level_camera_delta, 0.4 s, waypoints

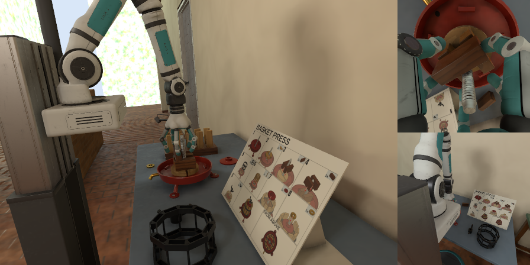R -99 317 967, -1 100 0, 98 1 21, 85, tips 0 -53 147, 48 -15 147, 29 39 146, -29 40 147, -49 -15 147. Base. Camera 470, -2 26 97, 100 7 0

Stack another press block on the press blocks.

R500501500500500500499t500500500i509497500m500500501r499500500l491497500 B500500500
